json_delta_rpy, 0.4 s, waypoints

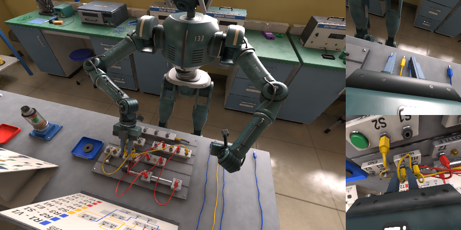R 565 -148 70, 50 0 -87, 0 100 0, 20. L 401 259 51, -76 -5 -65, -5 100 -2, 36. Base. Camera 860 141 710, -65 -17 -74, -27 96 1

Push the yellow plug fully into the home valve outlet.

{"right": {"position": {"x": 1.9, "y": 0.5, "z": -4.0}, "rotation": {"roll": 0.0, "pitch": -0.1, "yaw": -0.1}}, "left": {"position": {"x": 0.1, "y": -0.9, "z": -1.1}}, "base": {"forward": 0.1, "left": -0.2, "turn_left": 0.0}}
